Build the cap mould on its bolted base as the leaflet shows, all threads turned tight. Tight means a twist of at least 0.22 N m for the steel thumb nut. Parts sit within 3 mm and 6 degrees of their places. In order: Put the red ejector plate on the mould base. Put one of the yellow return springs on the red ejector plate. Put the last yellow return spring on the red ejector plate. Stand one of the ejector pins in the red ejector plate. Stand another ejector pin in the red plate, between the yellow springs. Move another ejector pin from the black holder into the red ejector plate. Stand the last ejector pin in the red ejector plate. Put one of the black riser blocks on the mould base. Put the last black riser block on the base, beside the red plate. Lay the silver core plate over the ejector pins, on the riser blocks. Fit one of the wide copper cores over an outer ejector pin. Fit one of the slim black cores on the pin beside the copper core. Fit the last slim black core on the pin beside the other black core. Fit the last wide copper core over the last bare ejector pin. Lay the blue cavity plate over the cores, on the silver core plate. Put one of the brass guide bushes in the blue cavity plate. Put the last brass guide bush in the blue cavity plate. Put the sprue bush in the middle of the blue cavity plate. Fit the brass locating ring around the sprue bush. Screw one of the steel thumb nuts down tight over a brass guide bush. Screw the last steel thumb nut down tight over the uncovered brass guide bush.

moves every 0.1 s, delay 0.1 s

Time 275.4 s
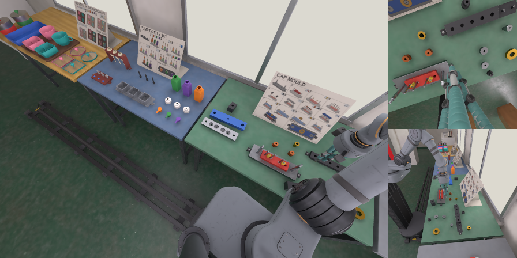C560 R657676317505600503599496488006e626558292 E540560

R449493500498500503500
R451504500498500503500
R464523500498500503500
R479538500
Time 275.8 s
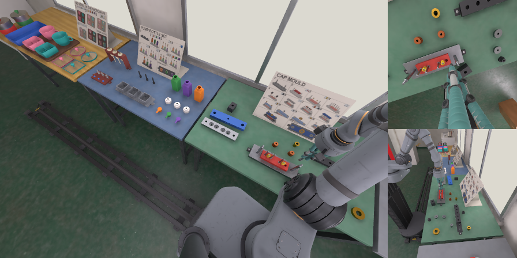C560 R637675317502600501599498489006e614551294 E540560

R491540500
R497533500
R499522500
R500513500
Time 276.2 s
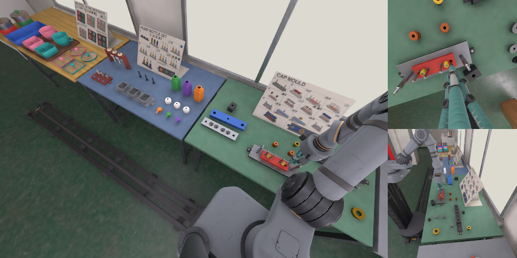C560 R632691317501600500599499489006e618561303 E540560

R500506500
hold
R500500499
hold
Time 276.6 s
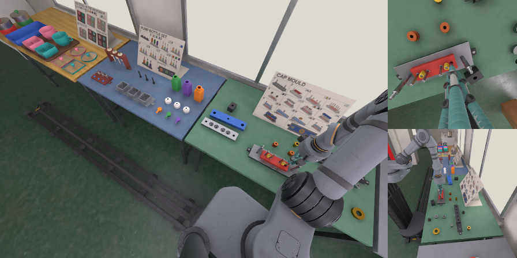C560 R632694317501600500599499488006e620564305 E540560

hold
R500502500
R500504500
R500505500500500499500
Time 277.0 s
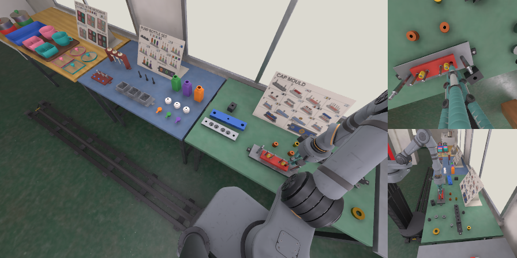C560 R632694317501600500599499489006e620564305 E540560

R500505500501500499500
R499505500
R500506500
R500506500
